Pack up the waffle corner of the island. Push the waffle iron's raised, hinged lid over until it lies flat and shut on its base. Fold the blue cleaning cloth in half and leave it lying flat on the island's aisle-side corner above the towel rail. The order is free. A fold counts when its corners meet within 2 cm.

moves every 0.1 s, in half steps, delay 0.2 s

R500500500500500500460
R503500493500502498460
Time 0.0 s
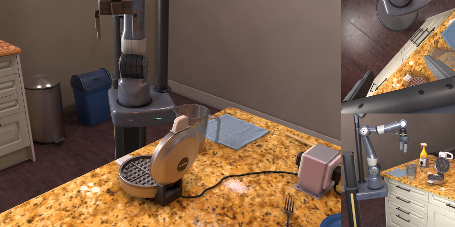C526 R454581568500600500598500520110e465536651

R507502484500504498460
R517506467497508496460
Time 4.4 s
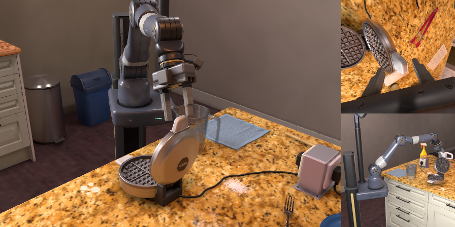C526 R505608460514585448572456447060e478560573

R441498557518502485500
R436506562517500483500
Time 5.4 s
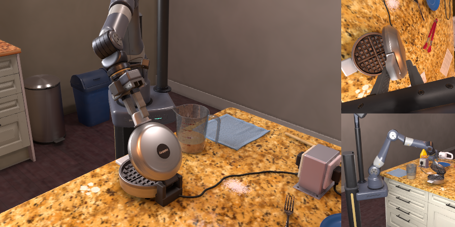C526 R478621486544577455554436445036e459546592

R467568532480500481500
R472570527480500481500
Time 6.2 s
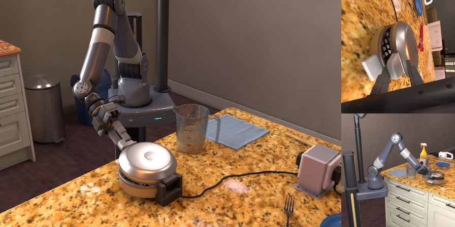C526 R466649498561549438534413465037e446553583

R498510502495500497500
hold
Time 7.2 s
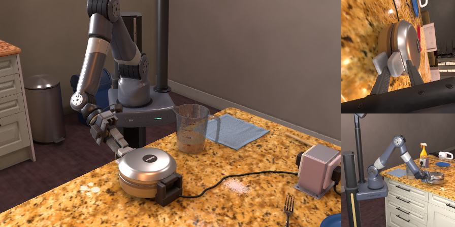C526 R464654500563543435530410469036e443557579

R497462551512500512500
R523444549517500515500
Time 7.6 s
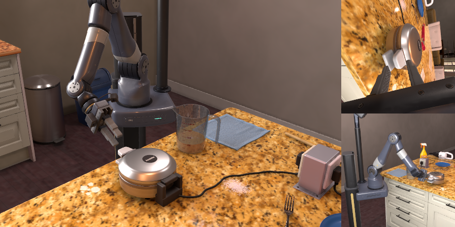C526 R459649510560551438535414464036e443549590

R559438559520500521496
R564446562522500521500
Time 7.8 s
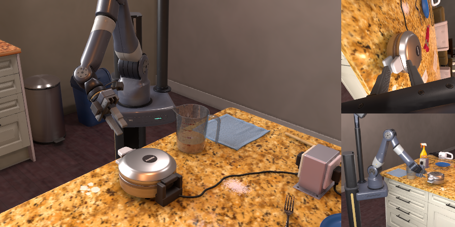C526 R464642515556559442541419457036e450542601

R568458565524500522500
R571472569526502524500
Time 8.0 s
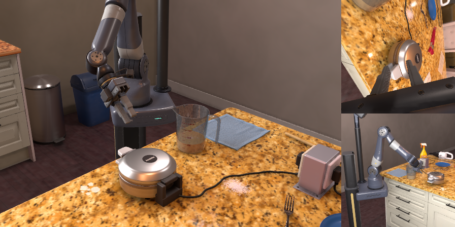C526 R470635522551568447547426452035e457538613

R571480573526502524500
R574490574524500524500
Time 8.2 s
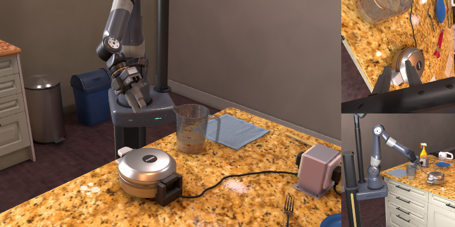C526 R478630529545576453553435445032e461535624

R573496573524502524500
R573500573524502522500
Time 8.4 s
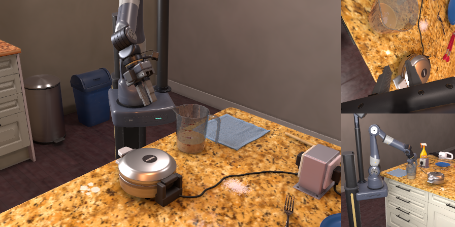C526 R487627536537584461558446439032e463535632

R574502574524502522500
R573508573524502520500
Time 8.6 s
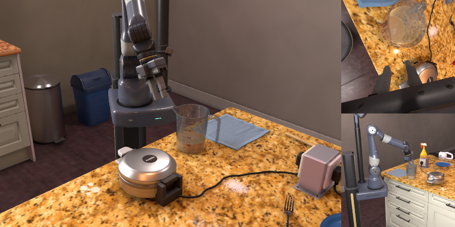C526 R495627544529590468562457435032e462535636

R575514572523500518500
R573524573519500517500
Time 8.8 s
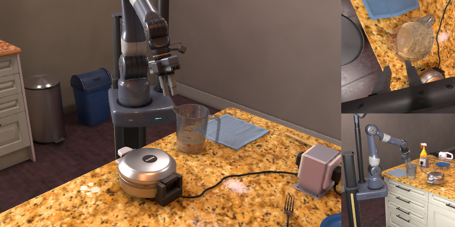C526 R504627552521595476565468431032e462535637

R573532573517502515500
R570540567514502510500
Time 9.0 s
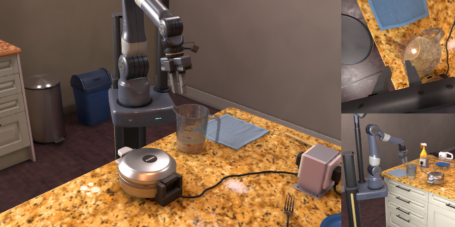C526 R512628560514598484567479429032e463535634

R568550567514500508500
R564556564511500506500
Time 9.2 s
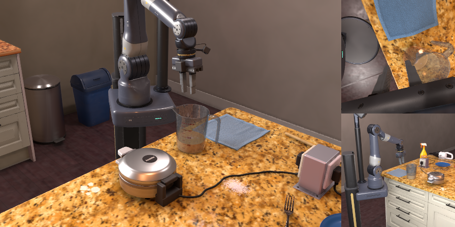C526 R521631568508599490568487428032e466535631

R564560562509500505500
R556558555507500503500
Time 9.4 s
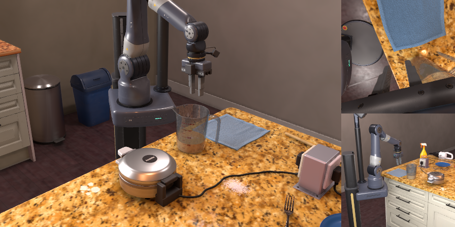C526 R529637575504600494568492427032e471535627

R549550548507500503500
R534536535
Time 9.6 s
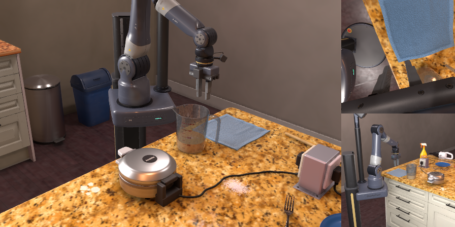C526 R536643582502600497568496427032e478537624

R520522521502502502500
R508510509
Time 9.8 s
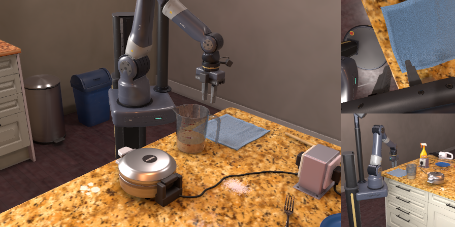C526 R542649587501600498568499427032e484538623

R500502502502500500500
hold
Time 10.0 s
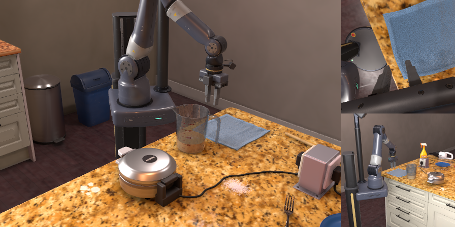C526 R544651589500600499568500427032e487539622

hold
hold
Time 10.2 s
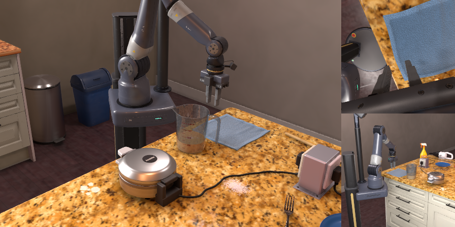C526 R545652590500600500568500427032e487539622

hold
R498500498
hold
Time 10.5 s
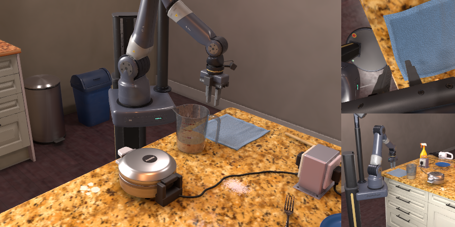C526 R545652589500600500568500427032e487539622

R500500498
hold
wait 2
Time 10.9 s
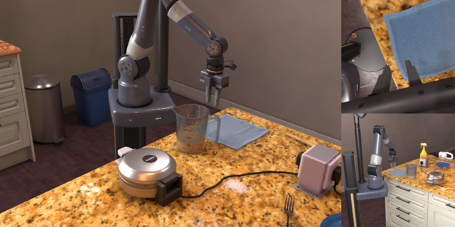C526 R545652589500600500568500427032e488539621

R496510501
R496524501
R498544502
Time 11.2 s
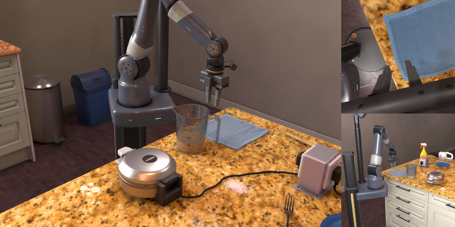C526 R545652589500600500568500427032e488539621

R498558502
R498564502
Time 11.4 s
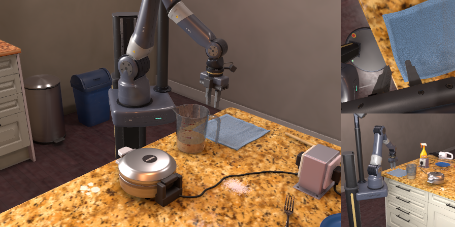C526 R544655589500600500568500427032e489540621

R496558501
R498544500
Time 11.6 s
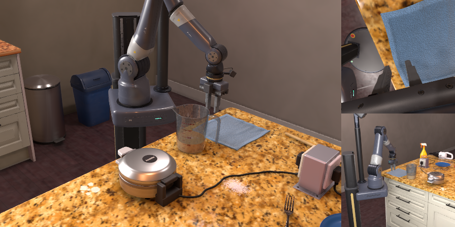C526 R545661590500600500568500427032e493541618

R498532500
R498526500
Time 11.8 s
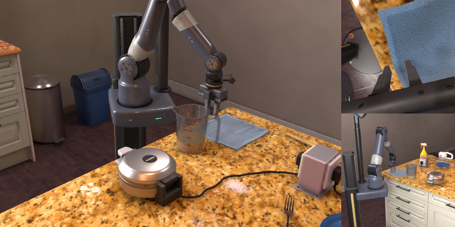C526 R545668590500600500568500427032e497544616

R498520500
R496512501
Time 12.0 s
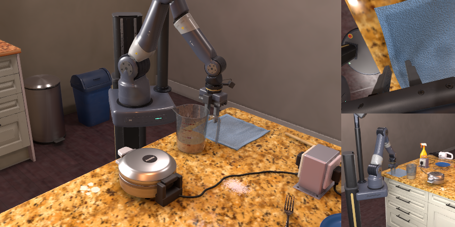C526 R545672590500600500568500427032e500545615

hold
hold
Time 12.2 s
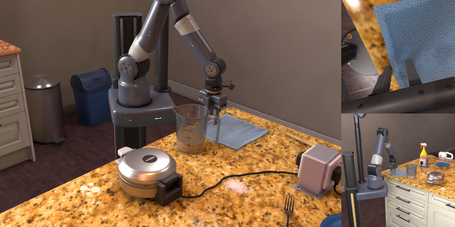C526 R545673590500600500568500427032e501546614

R496512501502500502490
R496512501502500502490
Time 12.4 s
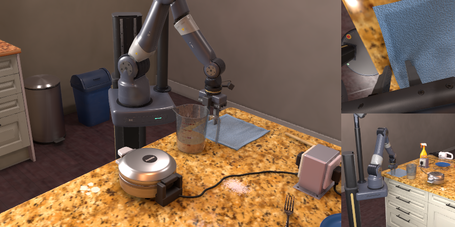C526 R545673590501600499568499427032e501546614

R496512501502500502490
R495512505503500504490
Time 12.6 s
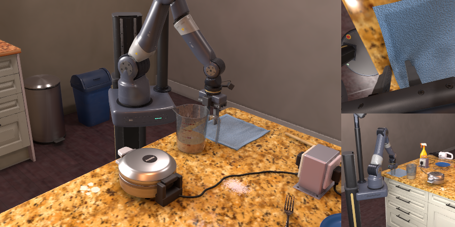C526 R545673589501600499568498427027e501546614

R493512505503500504490
R492512503503500504493
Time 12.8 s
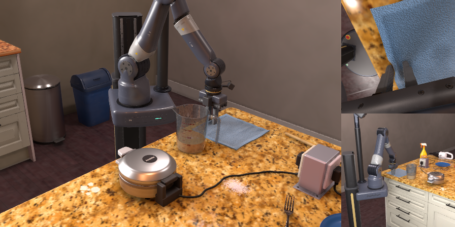C526 R545673589502600499568498427018e501546614

R492512503503500504494
hold
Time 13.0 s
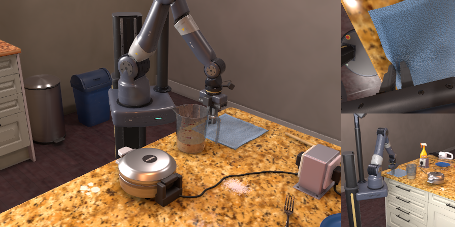C526 R545673589501600499568498427009e501546614

hold
hold
hold
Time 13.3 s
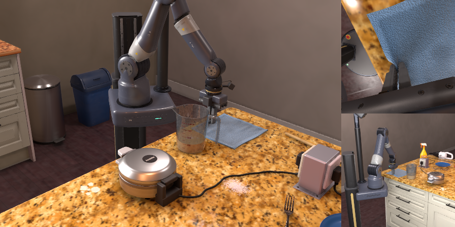C526 R545673589501600499568498427007e501546614

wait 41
R494506503505500505500
R496496501508500509500
R501482496512500510500
R505468491515500514500
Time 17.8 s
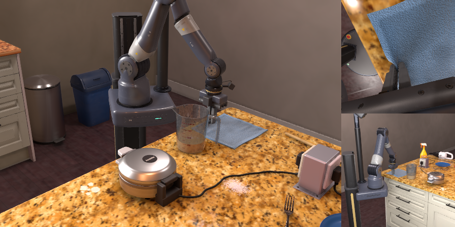C526 R545673589500600500568500427006e501546614

R512462486515500516500
R519466479515500514500
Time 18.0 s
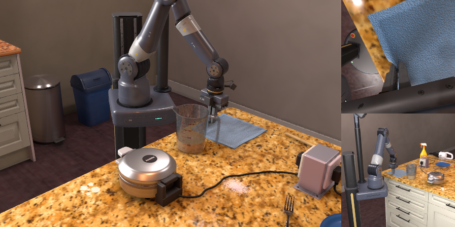C526 R545671589496600504568505427006e501546613

R527478469515500514500
R536490459515500514490
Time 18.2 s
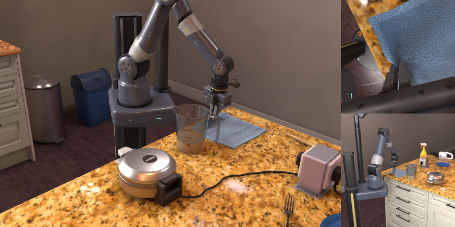C526 R547667588491599510567514427006e502547612

R541496454512500512500
R543498454512500510500
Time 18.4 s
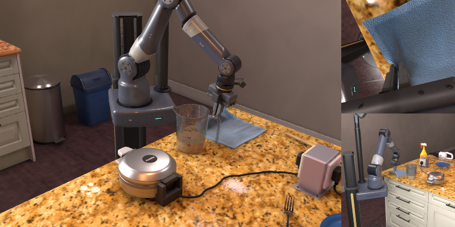C526 R550664584486598516566521428006e505550609

R543500456510500510500
R543502454510500510500
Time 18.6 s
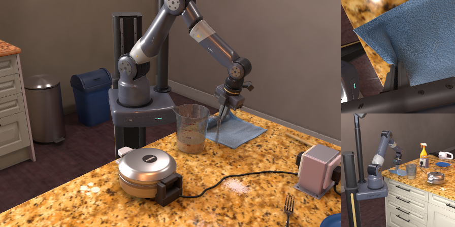C526 R555664579481596521565528430004e510555604

R541502454510500508500
R543502454510500508500
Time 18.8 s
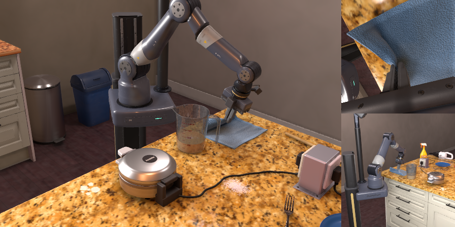C526 R560664574477594525564534431004e515561599

R543506454508500509500
R541510456507500507500
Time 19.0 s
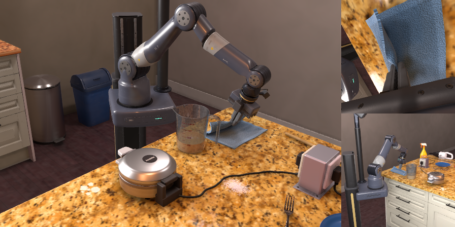C526 R564664568474592528563539432004e520567595

R536512461507500507500
R531512466507500507500
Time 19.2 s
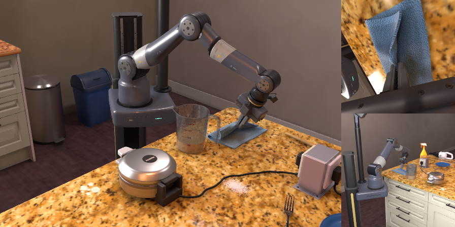C526 R569665563471590531561543434004e525576591

R524512476
R514508485502500502500
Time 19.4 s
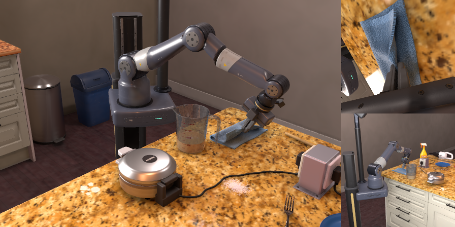C526 R573666558468588534560547435004e528585587

R505504495502500502500
hold
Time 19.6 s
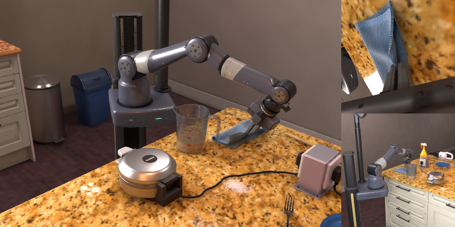C526 R576668555467587536559549436004e531593584

hold
hold
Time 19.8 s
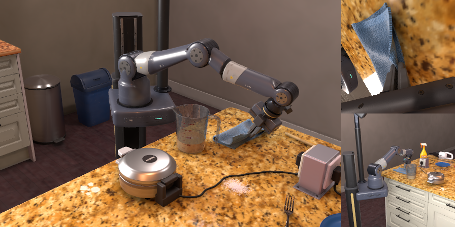C526 R577669554466587537559550437004e532597583

hold
hold
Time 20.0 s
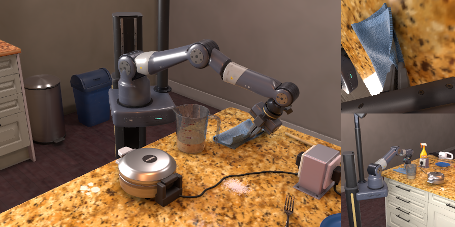C526 R577669554466587537559550437004e532597583

R498498502
hold
hold
R496498503
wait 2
